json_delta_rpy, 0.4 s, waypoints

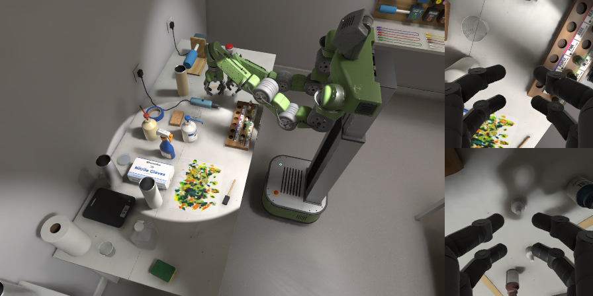R 572 -269 58, 1 -18 -98, 96 -26 5, 28, tips 19 -22 147, 18 22 147, -18 22 146, -18 -22 146. L 627 19 281, -1 -1 -100, -93 -37 1, 28, tips 18 22 147, 18 -22 147, -18 -22 146, -18 22 146. Base. Camera 319 1092 1328, 14 -56 -82, -97 -25 1

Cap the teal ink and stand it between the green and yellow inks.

{"right": {"position": {"x": -0.9, "y": -5.8, "z": 3.0}, "rotation": {"roll": 10.7, "pitch": 0.4, "yaw": -4.8}, "index": {"index_x": 0.0, "index_y": 0.2, "index_z": 0.1}, "middle": {"middle_x": 0.0, "middle_y": -0.1, "middle_z": -0.1}, "ring": {"ring_x": 0.0, "ring_y": 0.0, "ring_z": 0.1}}, "left": {"position": {"x": -0.1, "y": -0.1, "z": -0.1}, "rotation": {"roll": 0.1, "pitch": 0.0, "yaw": 0.0}, "thumb": {"thumb_x": 0.0, "thumb_y": 0.1, "thumb_z": -0.1}, "index": {"index_x": 0.0, "index_y": 0.2, "index_z": -0.1}, "middle": {"middle_x": 0.0, "middle_y": 0.7, "middle_z": 0.1}, "ring": {"ring_x": 0.0, "ring_y": 0.1, "ring_z": -0.1}}, "base": {"forward": 0.1, "left": 0.1, "turn_left": 0.0}}
